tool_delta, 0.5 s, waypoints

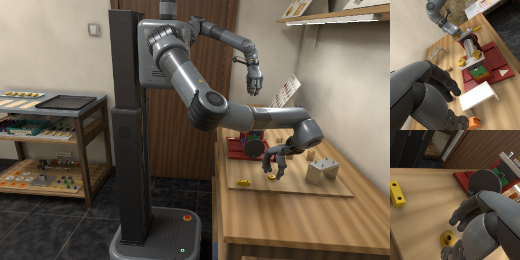R 312 488 830, 1 100 1, -44 0 90, 38, tips 17 19 124, 26 74 125, 6 73 125, -13 40 67. L 310 298 1326, 0 100 0, -21 0 98, 35, tips 17 -21 123, 26 -72 124, 6 -72 124, -13 -40 67. Base. Camera 1283, 2 37 93, 100 -4 0

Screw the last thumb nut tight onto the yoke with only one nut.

R501500515500500500484t500507500i500490500m500490500r500500500 L500500500500500501501t500500500i500501500m500501500r500500500 B500500500
